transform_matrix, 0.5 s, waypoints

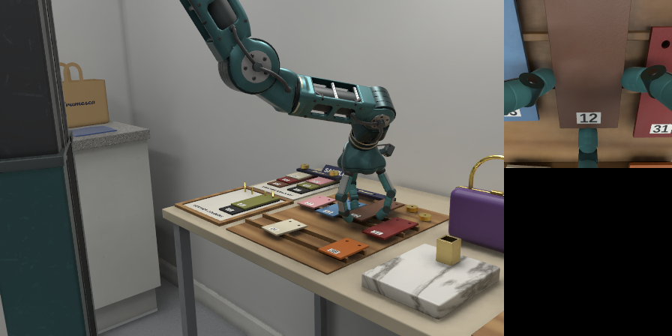R 499 79 833, 1 0 -100, -14 -99 0, 61, tips 0 -39 152, 34 20 152, -33 19 152. Base. Camera 4 -830 1193, 26 93 -24, 96 -28 -4
matrix: 0.990 -0.144 0.005 0.499 -0.144 -0.990 0.002 0.079 0.005 -0.003 -1.000 0.833; gripper: 0.061; thumb: 0.000 -0.039 0.152; index: 0.034 0.020 0.152; middle: -0.033 0.019 0.152
base: 0.000 0.000 0.000

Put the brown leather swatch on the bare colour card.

matrix: 0.991 -0.136 -0.001 0.436 -0.136 -0.991 -0.002 0.146 -0.001 0.002 -1.000 0.863; gripper: 0.046; thumb: 0.000 -0.032 0.151; index: 0.025 0.015 0.150; middle: -0.026 0.015 0.151
